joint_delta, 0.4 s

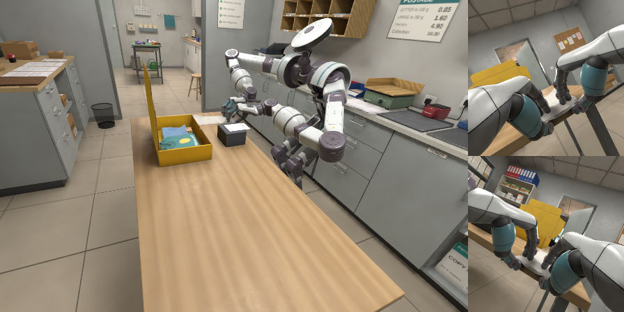R joints -47 128 56 141 -12 -67 115, 640 -58 9, 54 30 -79, 78 16 60, 18, tips 22 39 153, 30 77 155, 6 79 154. L joints 88 50 -75 139 -5 -69 82, 646 17 8, 54 -28 -80, -79 17 -59, 22, tips 21 -36 154, 30 -77 155, 6 -80 155. Torso joints 294. Base. Camera 1181 1185 525, -38 -77 -52, -92 40 7

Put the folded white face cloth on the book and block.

R469499494503416469511482t503531488i499480492m501487496 L452503496502375523528488t501491498i500504499m500503499 B500500500
